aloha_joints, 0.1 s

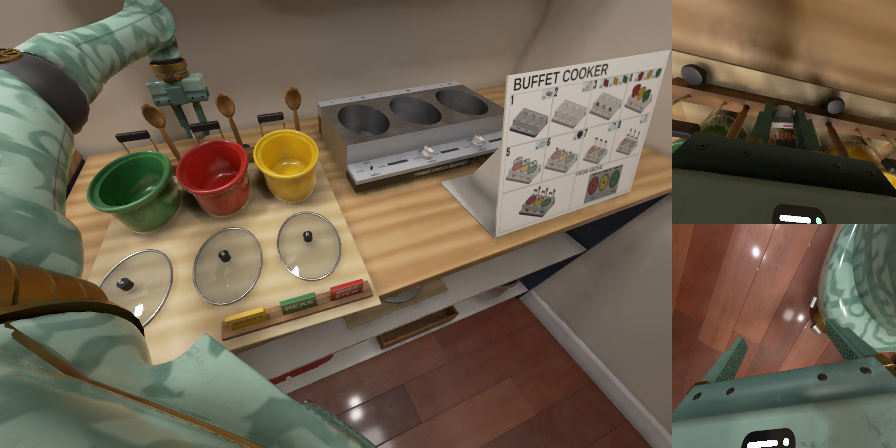R joints 31 32 -123 57 -142 22 -110, 83 -323 363, -26 0 -97, -1 100 0, 110. L joints 114 64 -103 42 137 -119 64, 502 636 944, -6 -5 -100, 73 -69 -1, 29. Torso joints 233. Base. Head 30 50. Camera 179 39 1262, 56 32 -77, 50 -87 0
[1.996, 1.113, -1.797, 0.725, 2.390, -2.074, 1.124, 0.26, 0.547, 0.564, -2.147, 1.003, -2.477, 0.377, -1.917, 1.00, 0.233, 0.000, 0.000, 0.000, 0.525, 0.873]

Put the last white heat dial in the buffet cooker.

[2.050, 1.095, -1.790, 0.697, 2.419, -2.169, 1.170, 0.00, 0.547, 0.564, -2.148, 1.003, -2.476, 0.377, -1.918, 1.00, 0.233, 0.000, 0.000, 0.000, 0.524, 0.873]
